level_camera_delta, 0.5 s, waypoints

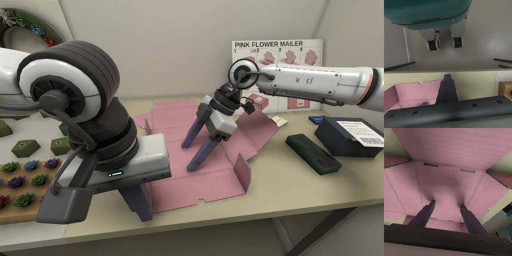R -9 344 327, -48 87 -10, 21 0 -98, 80. L -88 313 148, 7 100 1, -97 7 -21, 0. Base. Head -10 37. Camera 363, 0 60 80, 100 0 0

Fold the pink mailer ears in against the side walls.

R500516500500500499500 L492477537500500499500 B500500500 E501500
